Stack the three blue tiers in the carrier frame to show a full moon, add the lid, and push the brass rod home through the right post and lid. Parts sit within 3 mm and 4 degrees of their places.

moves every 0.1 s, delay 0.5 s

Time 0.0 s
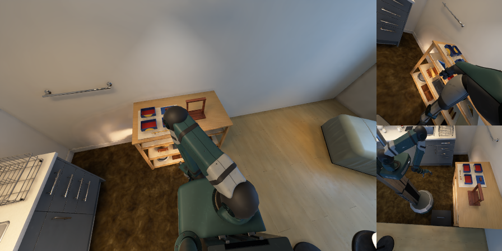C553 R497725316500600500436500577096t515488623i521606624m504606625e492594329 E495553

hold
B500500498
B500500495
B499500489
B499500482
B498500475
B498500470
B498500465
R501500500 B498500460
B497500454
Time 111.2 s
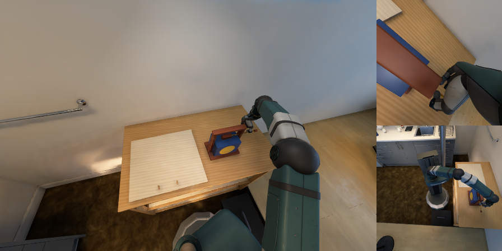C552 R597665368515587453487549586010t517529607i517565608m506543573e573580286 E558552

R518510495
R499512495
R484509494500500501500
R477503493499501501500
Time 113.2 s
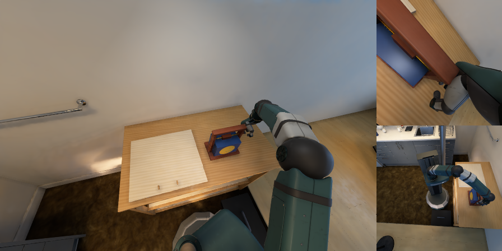C552 R594666360521586454479550584010t517529607i517565608m507543574e571573282 E558552

hold
R511500501502501499500t501489500i499512500
R521499501504503499500t500485500
R530493493505504498500t499486499
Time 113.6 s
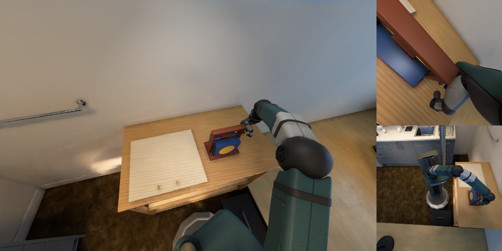C552 R593666360520586453479550584010t517529607i517565608m507543574e571573282 E558552

R534486481506505498500t499495500
R532481472506506498500t499500500
R527480470504506498500
R521483474503505499500
R515488481502504499500t500501500
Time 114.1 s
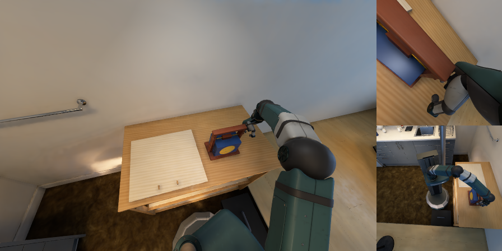C552 R598666360520587455482548586027t517518607i517575608m506544574e573573281 E558552

R508493490
hold
R501500500
hold
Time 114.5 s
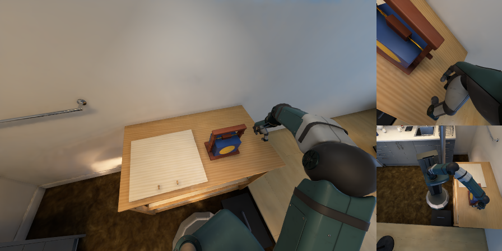C552 R610659350519590460491542590029t516516607i516577608m506544574e576563273 E558552

hold
hold
hold
hold
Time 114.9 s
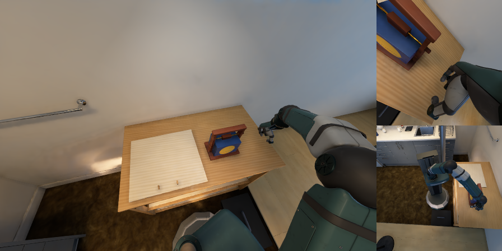C552 R613656347518590461493541591029t516517607i516577608m506544574e577558268 E558552

hold
hold
hold
hold
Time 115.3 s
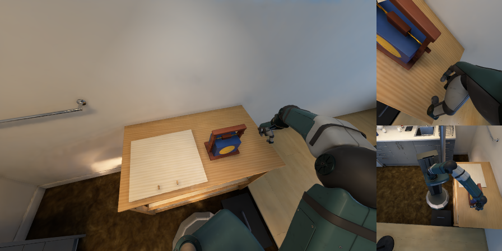C552 R613656347518590461493541591029t516517607i516577608m506544574e577558268 E558552

hold
hold
hold
hold
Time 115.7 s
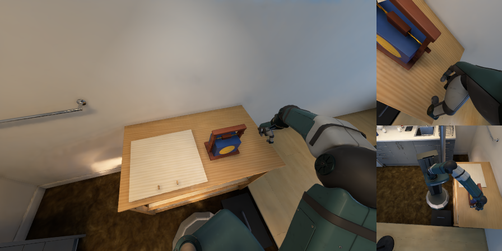C552 R613656347518590461493541591029t516517607i516577608m506544574e577558268 E558552

done
